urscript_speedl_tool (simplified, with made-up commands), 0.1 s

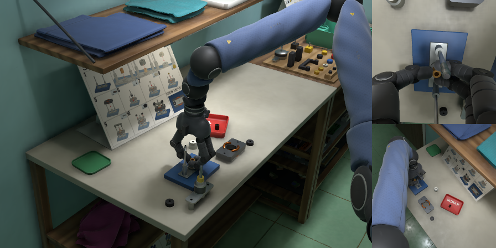R 44 863 1244, -1 100 0, 81 1 -58, 1, tips 0 -13 158, 15 9 160, -15 11 160. Base. Camera 904, 2 50 86, 100 -3 0

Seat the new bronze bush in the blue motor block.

speedl(in_tool([-0.001, 0.001, 0.010, 0.00, 0.00, 0.00]), a=5)
rq_move(254)
set_thumb([0.000, 0.000, 0.000])
set_index([0.000, 0.000, 0.000])
set_middle([0.000, 0.000, 0.000])
set_base([0.000, 0.000, 0.00])
